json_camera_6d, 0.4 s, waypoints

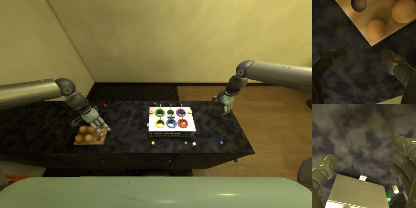R 429 28 724, 1 62 78, 42 71 -57, 77, tips 0 -49 145, 23 46 147, 0 46 147, -23 47 146. L -374 130 677, 5 65 76, -75 -47 46, 52, tips 0 35 145, 23 -98 133, 0 -34 147, -23 -101 131. Base. Head 0 52. Camera 1615, 0 -62 -79
{"right": {"position": [0.429, 0.028, 0.724], "rotation": [0.905, -0.341, 0.253, 0.425, 0.706, -0.567], "gripper": 0.077, "thumb": [0.000, -0.049, 0.145], "index": [0.023, 0.046, 0.147], "middle": [0.000, 0.046, 0.147], "ring": [-0.023, 0.047, 0.146]}, "left": {"position": [-0.374, 0.130, 0.677], "rotation": [-0.658, 0.591, -0.467, -0.752, -0.474, 0.459], "gripper": 0.052, "thumb": [0.000, 0.035, 0.145], "index": [0.023, -0.098, 0.133], "middle": [0.000, -0.034, 0.147], "ring": [-0.023, -0.101, 0.131]}, "base": [0.000, 0.000, 0.000], "head": [0.001, 0.899]}

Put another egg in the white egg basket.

{"right": {"position": [0.429, 0.028, 0.724], "rotation": [0.905, -0.342, 0.253, 0.425, 0.706, -0.567], "gripper": 0.078, "thumb": [0.000, -0.049, 0.145], "index": [0.023, 0.047, 0.147], "middle": [0.000, 0.047, 0.147], "ring": [-0.023, 0.047, 0.147]}, "left": {"position": [-0.466, 0.143, 0.692], "rotation": [-0.664, 0.586, -0.464, -0.746, -0.479, 0.463], "gripper": 0.052, "thumb": [0.000, 0.036, 0.145], "index": [0.023, -0.102, 0.129], "middle": [0.000, -0.034, 0.147], "ring": [-0.023, -0.103, 0.128]}, "base": [0.000, 0.000, 0.000], "head": [-0.001, 0.900]}
